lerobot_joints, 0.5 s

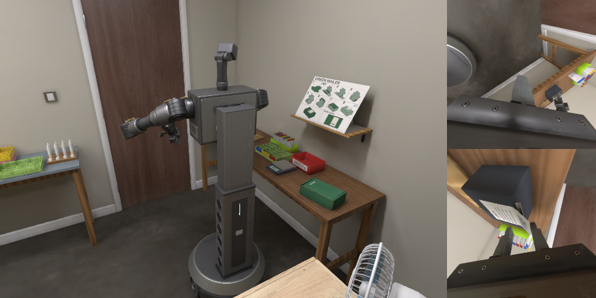R joints 67 29 -95 66 -37 -51 94, 727 -339 100, 64 -35 -68, -6 87 -50, 36. L joints 56 41 -70 117 -63 -32 21, 497 149 160, 35 -40 -85, 73 -45 51, 0. Torso joints 853. Base. Camera -1284 624 928, 82 -39 -41, -43 -90 -1
{"right_j1.pos": 67.4, "right_j2.pos": 28.7, "right_j3.pos": -94.9, "right_j4.pos": 66.0, "right_j5.pos": -36.9, "right_j6.pos": -51.4, "right_j7.pos": 94.3, "right_grip.pos": 33, "left_j1.pos": 55.9, "left_j2.pos": 41.5, "left_j3.pos": -69.9, "left_j4.pos": 116.7, "left_j5.pos": -63.2, "left_j6.pos": -32.4, "left_j7.pos": 21.4, "left_grip.pos": 0, "t1.pos": 852.7, "forward.pos": 0.0, "left.pos": 0.0, "turn_left.pos": 0.0}

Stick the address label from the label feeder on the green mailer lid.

{"right_j1.pos": 67.5, "right_j2.pos": 28.9, "right_j3.pos": -94.7, "right_j4.pos": 66.2, "right_j5.pos": -37.2, "right_j6.pos": -51.5, "right_j7.pos": 94.3, "right_grip.pos": 33, "left_j1.pos": 55.9, "left_j2.pos": 41.4, "left_j3.pos": -69.9, "left_j4.pos": 116.7, "left_j5.pos": -63.2, "left_j6.pos": -32.4, "left_j7.pos": 21.4, "left_grip.pos": 0, "t1.pos": 852.7, "forward.pos": 0.0, "left.pos": 0.0, "turn_left.pos": 0.0}
